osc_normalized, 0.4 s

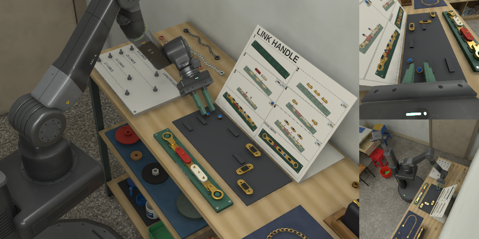R 548 -213 879, -22 -78 -59, -96 26 0, 23. Base. Camera -397 -936 1972, 54 48 -69, 67 -74 0

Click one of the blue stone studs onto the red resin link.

[0.002, -0.003, -0.041, 0.003, -0.007, -0.002, 0.57, 0.000, 0.000, 0.000]
